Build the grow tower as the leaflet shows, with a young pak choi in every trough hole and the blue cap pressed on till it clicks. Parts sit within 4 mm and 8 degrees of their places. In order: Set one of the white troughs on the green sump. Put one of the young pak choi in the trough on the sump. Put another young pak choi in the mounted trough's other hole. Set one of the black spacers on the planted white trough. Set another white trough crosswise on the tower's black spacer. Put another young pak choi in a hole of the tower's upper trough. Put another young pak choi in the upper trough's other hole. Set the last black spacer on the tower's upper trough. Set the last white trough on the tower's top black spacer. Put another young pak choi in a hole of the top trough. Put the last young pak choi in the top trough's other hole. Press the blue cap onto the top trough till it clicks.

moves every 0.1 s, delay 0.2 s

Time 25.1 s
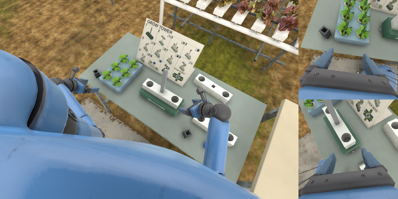C564 R552681327470582549586500552080e554653225 L415693369540580546577498437086e442651279

R526494457498514499500 L527501514497518505500
R527494458498514499500 L526501514497518505500
R527494461498514499500 L526502515497517505500
R525495466498513500500 L526502515498517505500
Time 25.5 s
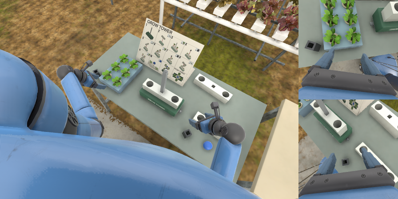C564 R563678308483584552595500532080e547650207 L427694376544585529557499418083e441649288

R520497476499510500500 L524502514499517505500
R514498485499507499500 L522501513499516505500
R507499492 L517500510499512504500
R503500497500501500500 L511500506500508503500
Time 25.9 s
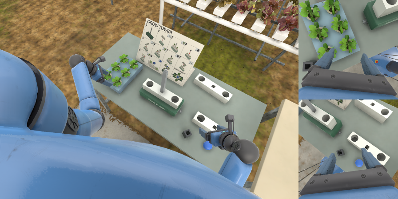C564 R573676295492584553599500515080e537646199 L438695382543589515534500406083e441646297

L505500503
L502500501500501500500
R499500500
hold
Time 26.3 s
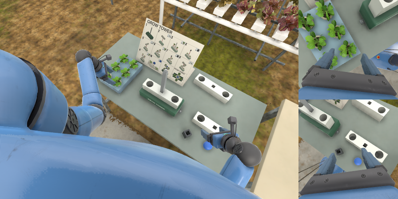C564 R574676293493585553599500513080e535646198 L442695384541591510524500403083e442645302

hold
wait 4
L499499500
hold
hold
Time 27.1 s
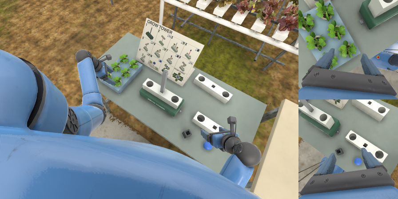C564 R574676294493585553599500513080e535646198 L442695384541591510524500403083e442644302

hold
L502506500
L504514501
L506520502500499500500
L507522503
